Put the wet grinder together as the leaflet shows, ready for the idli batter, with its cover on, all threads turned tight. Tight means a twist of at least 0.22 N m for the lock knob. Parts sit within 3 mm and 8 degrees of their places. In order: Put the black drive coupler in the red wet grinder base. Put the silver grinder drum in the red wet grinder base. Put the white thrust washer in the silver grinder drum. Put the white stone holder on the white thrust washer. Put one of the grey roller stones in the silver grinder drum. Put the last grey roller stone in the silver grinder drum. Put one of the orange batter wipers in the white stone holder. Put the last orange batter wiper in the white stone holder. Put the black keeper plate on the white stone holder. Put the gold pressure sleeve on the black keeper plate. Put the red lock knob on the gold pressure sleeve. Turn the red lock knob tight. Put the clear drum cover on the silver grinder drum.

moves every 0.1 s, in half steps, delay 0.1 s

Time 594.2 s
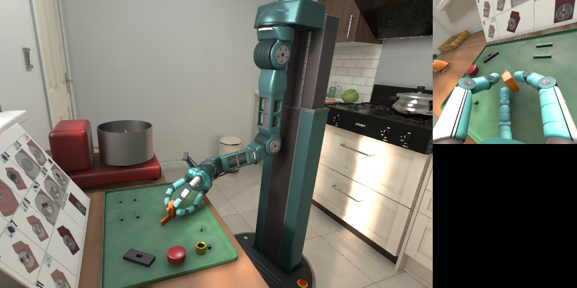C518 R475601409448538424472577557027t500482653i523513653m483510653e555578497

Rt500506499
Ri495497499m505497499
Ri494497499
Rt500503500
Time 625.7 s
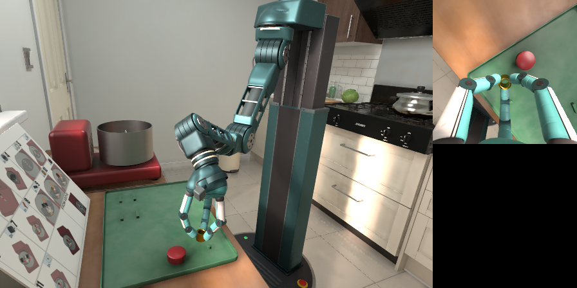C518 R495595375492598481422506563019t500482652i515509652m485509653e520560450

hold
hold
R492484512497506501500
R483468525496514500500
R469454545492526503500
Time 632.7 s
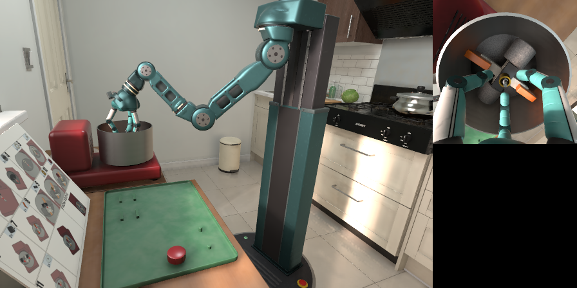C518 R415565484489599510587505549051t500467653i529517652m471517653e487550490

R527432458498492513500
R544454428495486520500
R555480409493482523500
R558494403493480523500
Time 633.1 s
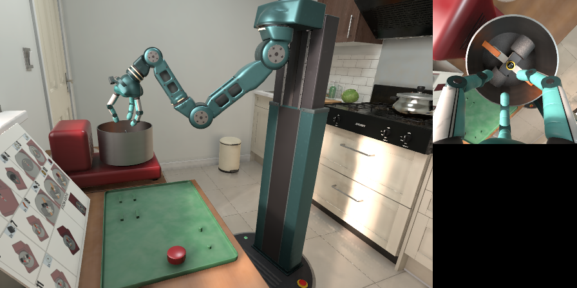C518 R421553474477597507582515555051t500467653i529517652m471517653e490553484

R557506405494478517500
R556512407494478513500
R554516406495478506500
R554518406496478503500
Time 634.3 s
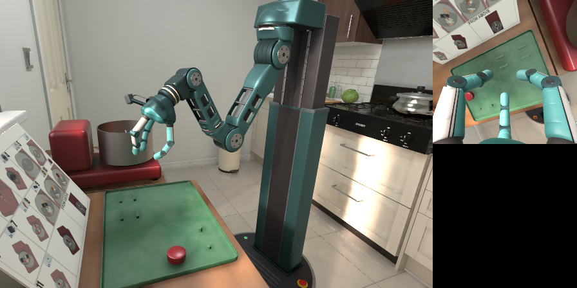C518 R454564414468594485547530583051t500467653i529517652m471517653e515565465

R550536411497480496500
R550538411500480496500
R550540411506482492500
R548540410513484486500
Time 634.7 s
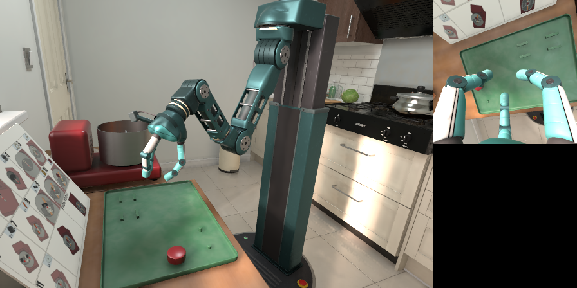C518 R465572395474595481535528589051t500467653i529517652m471517653e520565459

R547544412521484479500
R544548414527486475500
R537548424532488475500
R531546435534492476500
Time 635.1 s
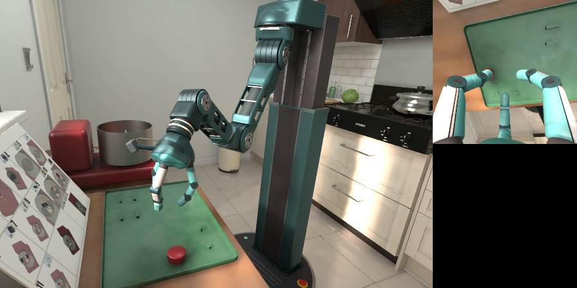C518 R475582378490599496528507596051t500467653i529517652m471517653e518554444

R525546448532494480500
R520546459528496484500
R512540475519496489500
R505528489510498494500
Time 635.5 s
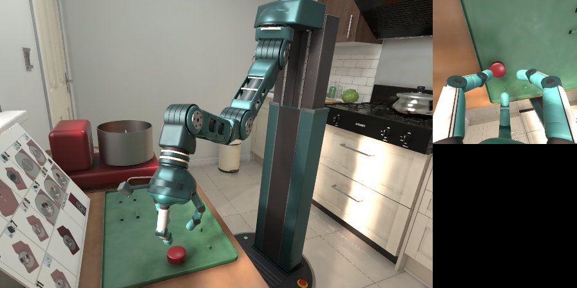C518 R481592368503598519523481595051t500467653i529517652m471517653e514539431

R501516498
R500506500
hold
hold
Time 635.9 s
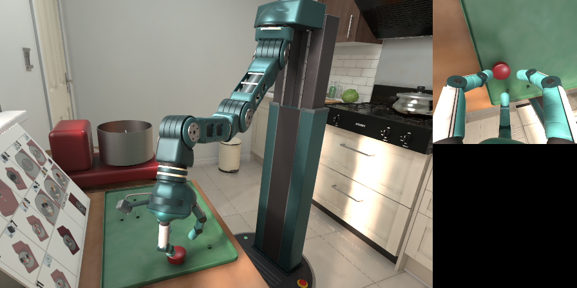C518 R481595367505598521522478595051t500467653i529517652m471517653e514537430

R498514499
R497528496
R498536499
R498536499
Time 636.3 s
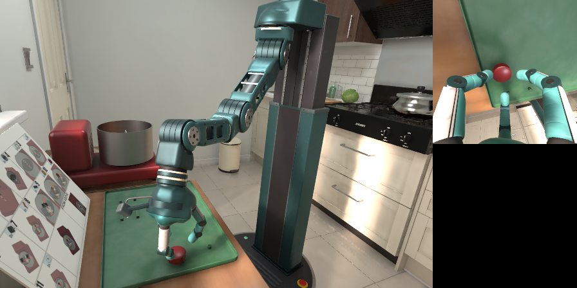C518 R481599367505598521522478595051t500467653i529517652m471517653e514536429

R500532500
R500522500
R500514500
hold
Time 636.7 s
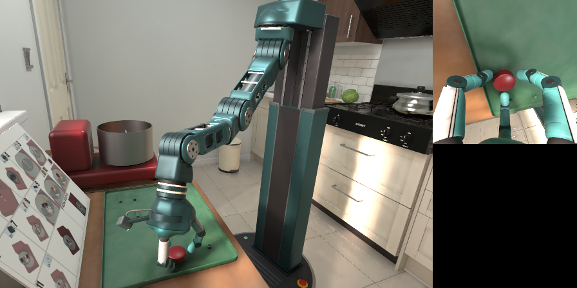C518 R481605367505598521522478595051t500467653i529517652m471517653e514536429

hold
hold
Rt500505500i496498500m505497500
hold
Rt500505500i496498500m505497500
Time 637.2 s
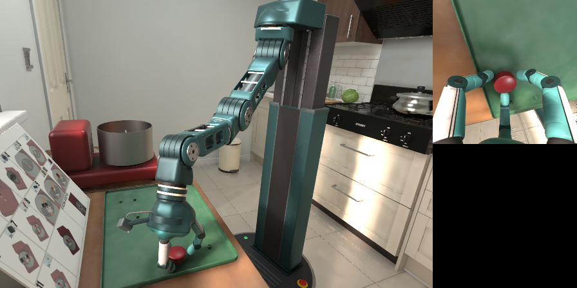C518 R481605367505598521522478595044t500470653i527515652m474515653e514536429

Rt500505500i496498500m505497500
Rt500505500i496498500m505497500
Rt500501499i499499499m502499499
Rt500507497i491495497m510494496
Rt500513494i484491492m517490491
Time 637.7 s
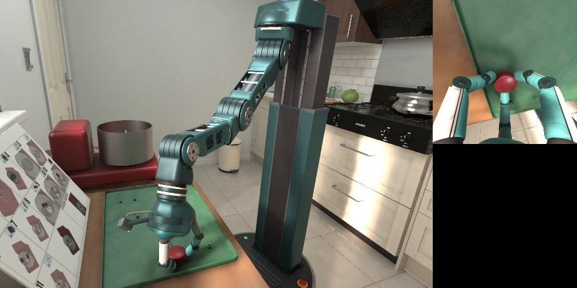C518 R481605367505598521522479595040t500472653i525514653m476514653e514536429

Rt500518493i479488490m522487489
Rt500517493m521488489
R500490500t500511496i486492494m514492494
R500476500
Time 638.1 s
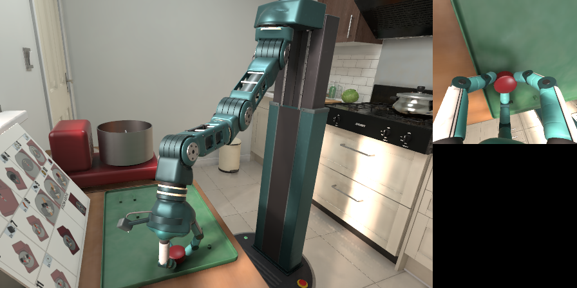C518 R481605367505598521522478595036t500474652i523513652m477513652e514536429

R500466500
R500462500
R500464500
R500472500
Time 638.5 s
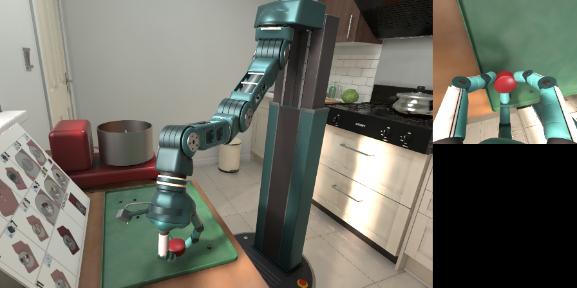C518 R481597367505598521522479595037t500474652i523514652m477513652e514537430

R500482500
hold
hold
hold
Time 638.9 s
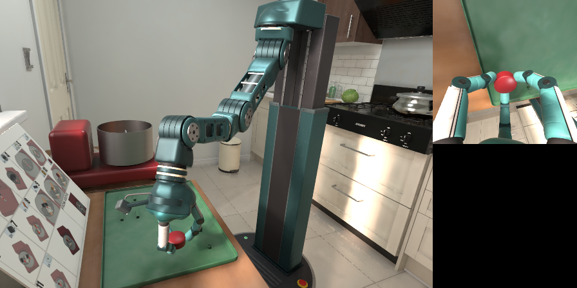C518 R481595367505598521522479595037t500474652i523514652m477513652e514537429

R500498500
R500490500e500490500
R500476500e500476500
R500464500e500462500
R500456500e500458500
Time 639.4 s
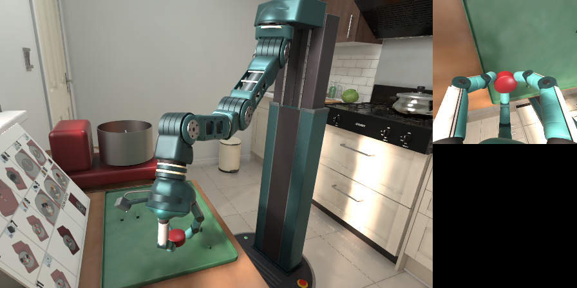C518 R481590367505598521522479595037t500474652i523514652m477513652e514532429

R500446500e500458500
R500450500e500460500
R500456500e500460500
R502464501e500460500
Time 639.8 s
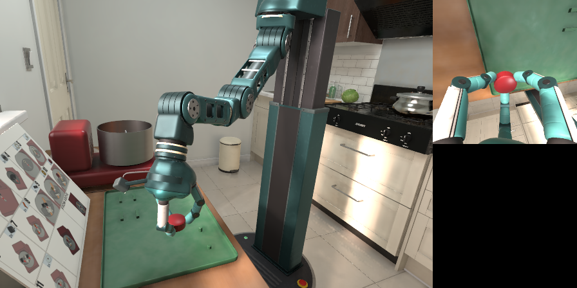C518 R481581367505598521522479595037t500474652i523514652m477513652e514524429

R500460500e500458500
R500458500e500458500
R500458500e500458500
R500458500e499458502
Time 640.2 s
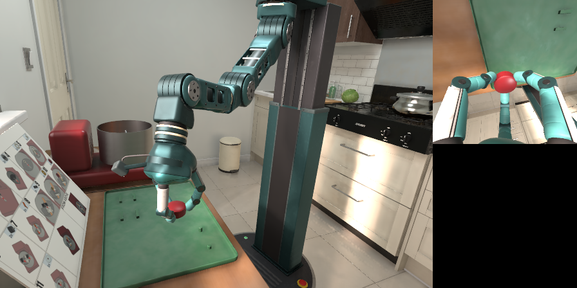C518 R481573367505598521522479595037t500474652i523514652m477513652e514515429

R499458502e500458500
R500456500e500458500
R500460500e500458500
R500458500e500458500
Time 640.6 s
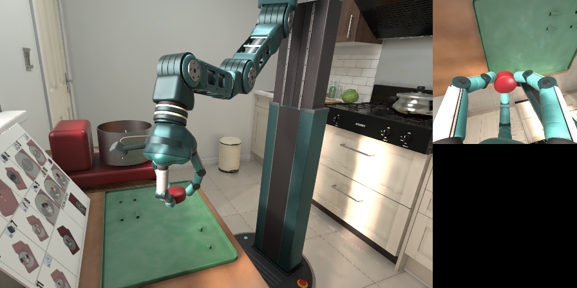C518 R481564367505598521522479595037t500474652i523514652m477513652e514506429

R500458500e500458500
R500458500e500458500
R500458500e500458500
R500460500e500460500
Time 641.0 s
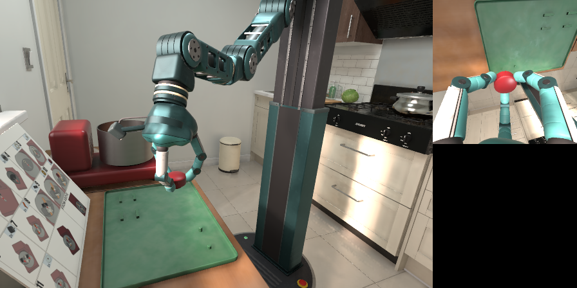C518 R481555367505598521522479595037t500474652i523514652m477513652e514497429

R500466500e499462502
R500478500e499464502
R500490500e499478502
hold
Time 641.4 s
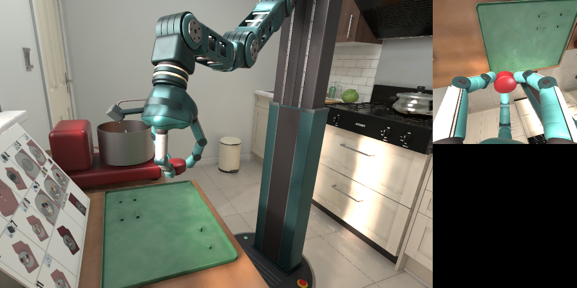C518 R481549367505598521522479595037t500474652i523514652m477513652e514490429

hold
R500498500
hold
R499498502
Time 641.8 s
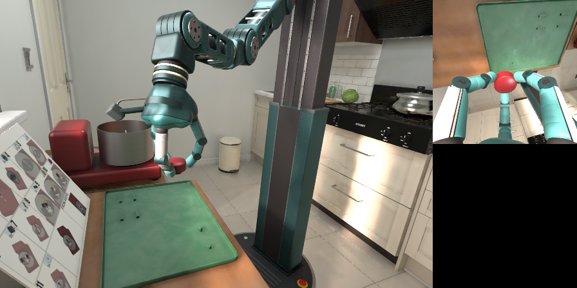C518 R481549367505598521522479595037t500474652i523514652m477513652e514491429

R497494505492494503500
R497488512482486505500
R494486522477466507500t500512495i486491493m515491493
R488486530477446507500t500514495i484490493m517490492
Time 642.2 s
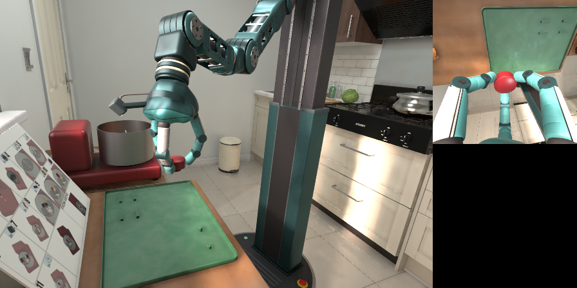C518 R480547369500599511511489599037t500474652i523514652m477513652e515500436

R481490540478434509500t500516493i482488491m519489490
R476492544481428511500i481488490m520488490
R474496550481428515500i481488490
R471496550481430522500i481488490
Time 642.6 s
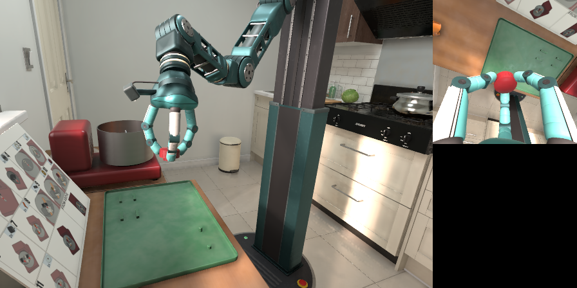C518 R475545377490599493462503593036t500474652i523513652m477513652e513509447

R472498553482432529500
R473498556485434535500
R472500558489436541500
R470502557492438545500
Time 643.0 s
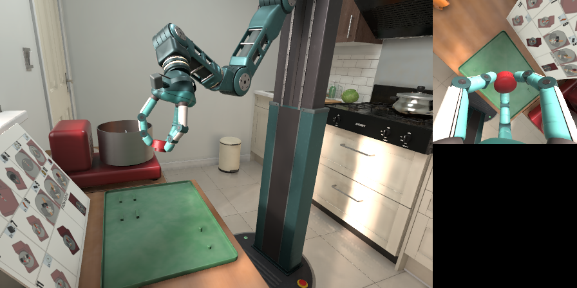C518 R469545388474592473424497564036t500474652i523513652m477513652e514516458

R470504559497440547500
R469504560500444551500t500514494i484489492m518490491
R468504562504448555500t500512495i486490494m516491493
R468504562510452558500t500514495i484490493m517490492
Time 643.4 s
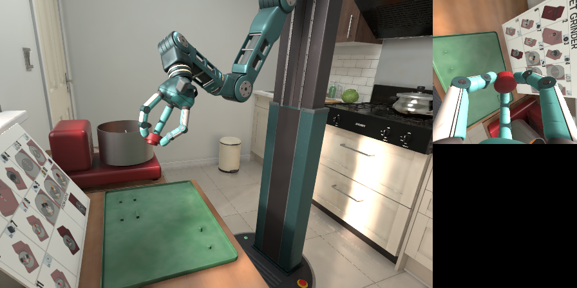C518 R462545400456579457411466529036t500474652i523513652m477513652e518522468

R466504561519454558500t500515494i482488492m519489491
R466504561526456557500t500516493i481488490m520488490
R465504563534458554500i481488490
R464506565542460551500i481488490
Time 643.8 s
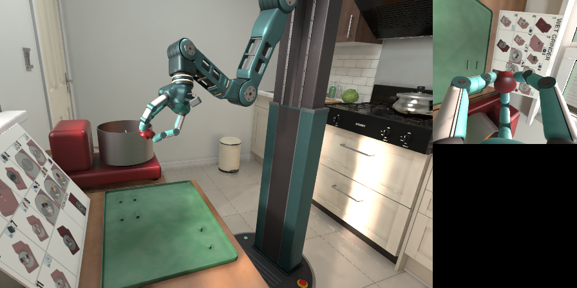C518 R454546415440565452432428488036t500474652i523513652m477513652e523526475

R461506568548462548500i481488491
R461506568552464543500
R461504568558464537500
R462504566561462530500
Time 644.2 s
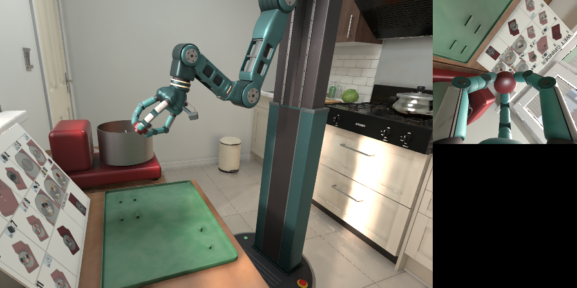C518 R446547428435563458459424449036t500474652i523513652m477513652e526527477

R460504565564462520500
R459506562565460512500
R459506562564458504500i481488491
R460504560563456497500i481488491
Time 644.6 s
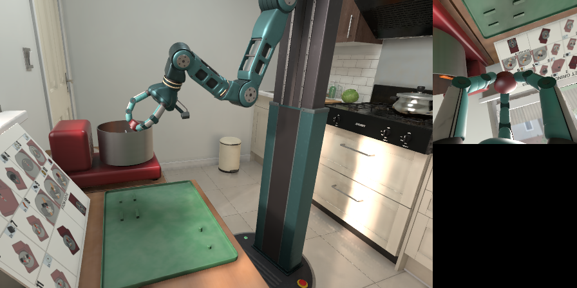C518 R438549442439574470487453412036t500474652i523513652m477513652e522526476

R461504559560454491500i481488491
R461506559556450485500i481488491
R462508560550446480500i481488491
R462508560546444478500i481488491
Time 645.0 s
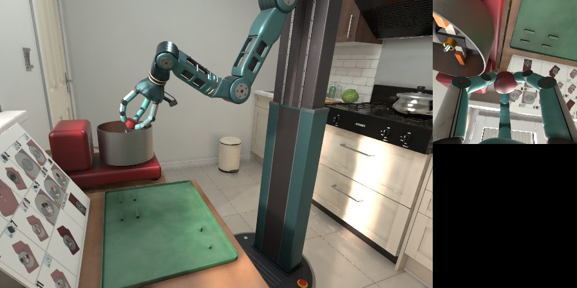C518 R431551455456588483519491402036t500474652i523513652m477513652e514522476

R462508560540440477500i481488491
R462508560536436475500i481488491
R462510560529432476500i481488491
R465512559524430478500i481488491
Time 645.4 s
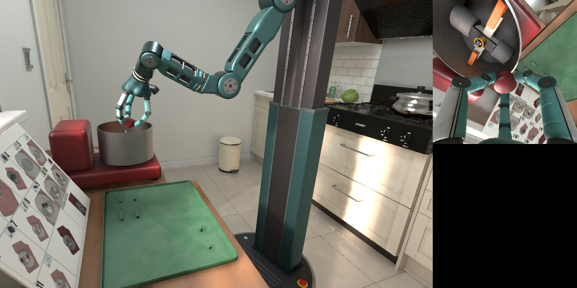C518 R423553468479597493561508421036t500474652i523513652m477513652e506519479

R466512557517430479500i481488491
R469514554512428479500i481488491
R471514546507430481500i481488491
R476514540503436479500i481488491
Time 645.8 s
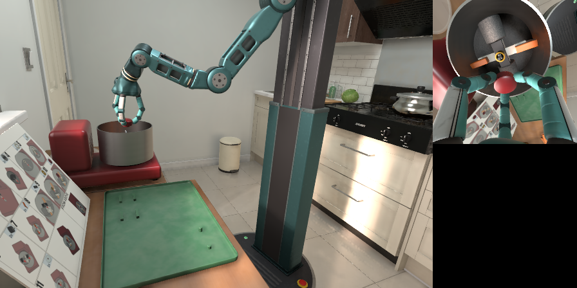C518 R417556479497600496592501462036t500474652i523513652m477513652e498515485

R480514532501450479500i481488491
R483514525499464479500i481488491
R490514515498482481500i481488491
R495510506499494484500i481487491
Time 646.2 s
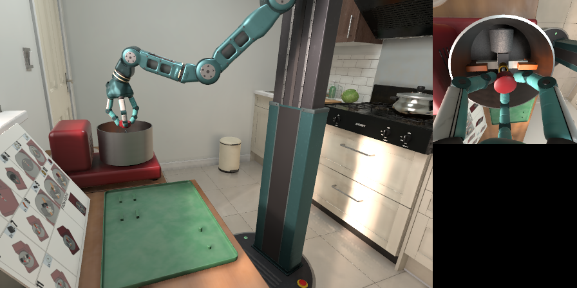C518 R414559485514599497598486488036t500474652i523513652m477513652e489507489

R499504502501500489500t500514494i484489492m517489491
R500500500t500512495i486490493m515491493
Rt500511496i487491494m514492494
Ri487491494
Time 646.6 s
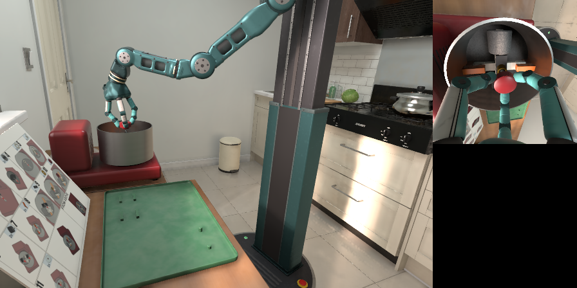C518 R414560485518598498598481488037t500474652i523513652m477513652e486504489

Ri487491494
R503506499499500502500i487491495
R503510499500500504500i487491495
R503514499i487491494
R500516500i487490494
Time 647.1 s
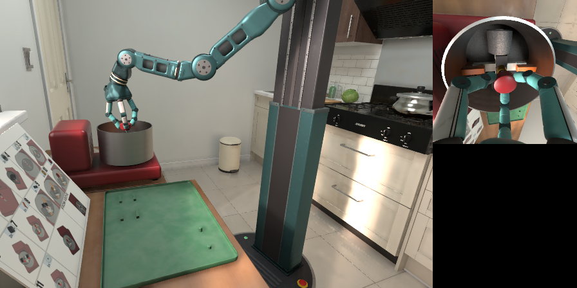C518 R414562485516599498598483488037t500474652i524514652m477513652e488506489

R500518500i487490494
R500518500i487490494
R500510500i487490494
Ri487490494
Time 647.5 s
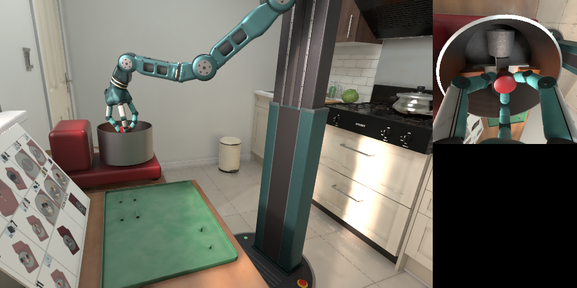C518 R414565485516599498598483488037t500474652i523514652m477513652e488506489

Rt500513495i485489493m516490493
Rt500515494i483488492m518489492
R500502500500502500500t500517493i481487490m520488490
R500502500500518500500i481487490
R502502501500538500500t500516493i481487490
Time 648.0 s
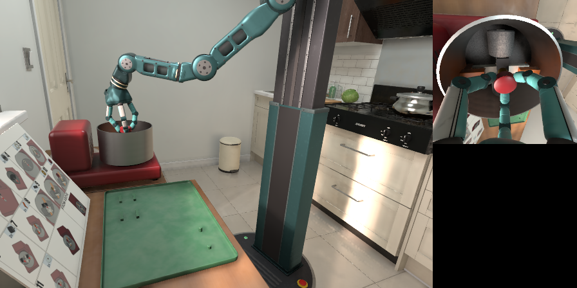C518 R414565485516599496597484480036t500474652i523513652m477513652e488506489

R502502501498564499500i482487490
R502502501498586499500i482487490
R502502501501596498500i482487491
R502502501501598498500i482487491
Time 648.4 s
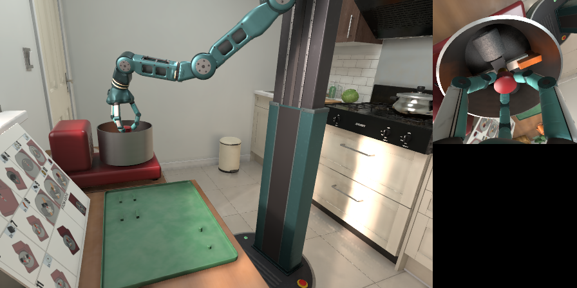C518 R414565485512599488574483435036t500474652i523513652m477513652e486504487

R503502499501600498500i482487491
R503502499501600498500i482487491
R503502499501598498500i482487491
R501502498500596500500i482487491
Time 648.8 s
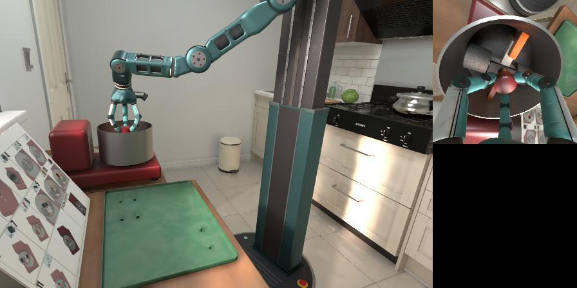C518 R414565485501599483513483402036t500474652i523513652m477513652e481497485

R501502498501582498500i482487490
R500502500501560498500i482487490
R500502500500534500500i482487490
Rt500514494i484488492m518489491
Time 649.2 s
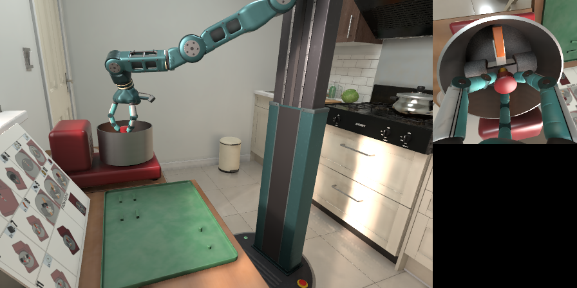C518 R414565485494599485469484406036t500474652i523513651m477513652e477491485

Rt500516493i482487491m520488490
Ri482487491m520488490
Rt500513495i485489493m516490493
Rt500505499i494496498m506496498
Rt500499500i501500500m499500500
Rt500499500
Rt500498500i501501500m499501500
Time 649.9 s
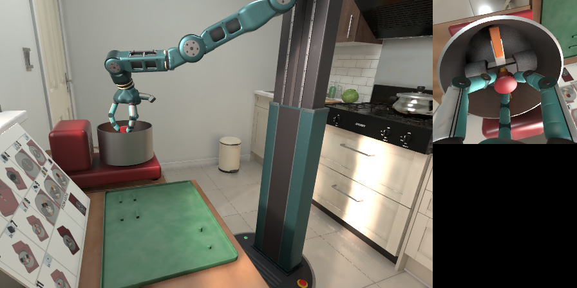C518 R415565485494599485468484407040t500472652i525514652m476514652e477491485

Rt500498500i501501500m499501500
Rt500496500i503502500m497502500
hold
Rm497502500
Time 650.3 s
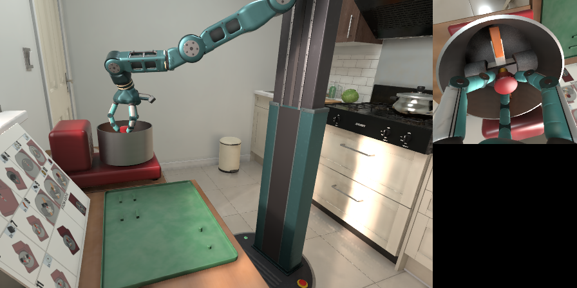C518 R414565485494599485468483407045t500469652i527515652m474515652e477491485

Rt500499500
R500500500500498500500t500499500
R498500499498482499500
R498500499494460499500t500499500
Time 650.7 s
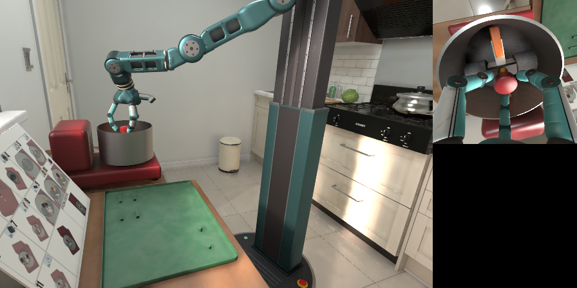C518 R414565485495598483477482404049t500467652i528516652m472516653e477491485

R499500502487434500500
R500500504480412499500i501500501
R498500504483402498500
R497500501492400498500
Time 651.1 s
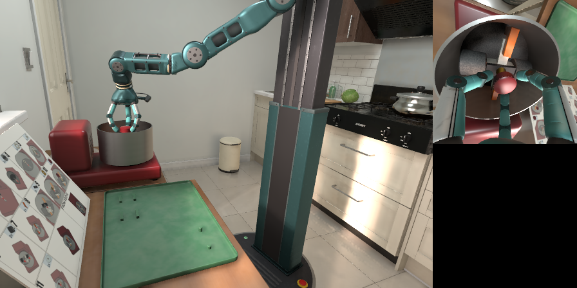C518 R414565485508596473528472408050t500467652i529517653m471516653e480496489

R497502496498398499500
R495500496500400500500
R497500496499400502500
R499500497499402502500
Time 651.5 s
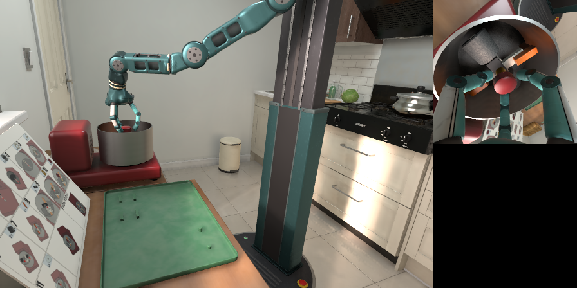C518 R414565485525596485582471451050t500467652i529517653m471516653e480496489

R500500500499418502500
R498498499499438502500
R500500500500466500500
R500502500500488500500
